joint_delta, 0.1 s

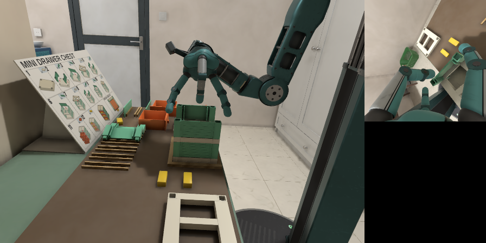R joints -18 5 116 94 -94 120, 287 300 203, -29 72 -62, 25 -57 -78, 106, tips 0 14 135, 73 42 152, -73 42 153. Torso joints 663. Base. Camera 138 769 345, 35 -86 -38, -92 -40 5

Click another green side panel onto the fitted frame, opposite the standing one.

R500498496500500494499t500500500i500500499m500500499 T511 B500500500
